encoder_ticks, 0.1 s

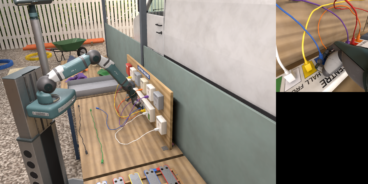R joints -45 64 81 6 -104, 551 446 115, 78 -4 -62, -46 63 -62, 0, tips 23 36 105, 19 59 108, 7 45 63. Torso joints 768. Base. Camera 938 -1106 964, -24 88 -40, 97 24 -4
1533,2771,2970,2119,865,0,23,36,105,19,59,108,7,45,63,768,0,0,2048

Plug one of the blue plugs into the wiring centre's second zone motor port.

1532,2766,2977,2114,871,0,21,59,90,23,35,91,7,45,63,768,0,0,2048
